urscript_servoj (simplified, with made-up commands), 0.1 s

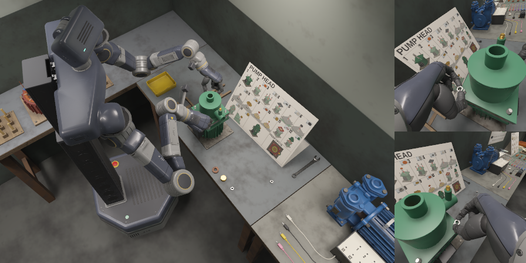R joints 46 55 -96 127 9 -102 124, 446 -127 206, 39 33 -86, 67 -74 2, 2, tips 16 34 124, 16 58 126, 6 45 63, -10 43 56, -22 41 51. L joints 19 39 -39 90 48 -78 11, 523 10 191, -18 -39 -90, -88 47 -3, 3, tips 18 -34 106, 19 -58 108, 6 -45 64, -10 -43 56, -22 -42 51. Torso joints 574. Base. Camera 186 -902 1466, 14 50 -86, 95 -31 -3
right: servoj([0.8069, 0.9667, -1.6840, 2.2179, 0.1601, -1.7875, 2.1625])
right: rq_move(250)
right: set_thumb([0.016, 0.034, 0.124])
right: set_index([0.016, 0.058, 0.126])
right: set_middle([0.006, 0.045, 0.063])
right: set_ring([-0.010, 0.043, 0.056])
right: set_little([-0.022, 0.041, 0.051])
left: servoj([0.3346, 0.6738, -0.6859, 1.5678, 0.8351, -1.3683, 0.1861])
left: rq_move(248)
left: set_thumb([0.018, -0.034, 0.106])
left: set_index([0.019, -0.058, 0.108])
left: set_middle([0.006, -0.045, 0.064])
left: set_ring([-0.010, -0.043, 0.056])
left: set_little([-0.022, -0.042, 0.051])
set_torso([0.574])
set_base([0.000, 0.000, 0.0000])

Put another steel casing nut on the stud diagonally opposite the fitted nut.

right: servoj([0.7817, 0.9665, -1.6731, 2.1962, 0.1571, -1.7901, 2.1609])
right: rq_move(255)
right: set_thumb([0.017, 0.042, 0.122])
right: set_index([0.017, 0.051, 0.123])
right: set_ring([-0.011, 0.042, 0.056])
right: set_little([-0.022, 0.042, 0.051])
left: servoj([0.3258, 0.6620, -0.6938, 1.5839, 0.8126, -1.3545, 0.1971])
left: rq_move(255)
left: set_thumb([0.018, -0.037, 0.104])
left: set_index([0.020, -0.052, 0.105])
left: set_middle([0.006, -0.044, 0.063])
left: set_little([-0.021, -0.041, 0.051])
set_base([0.000, 0.000, -0.0001])
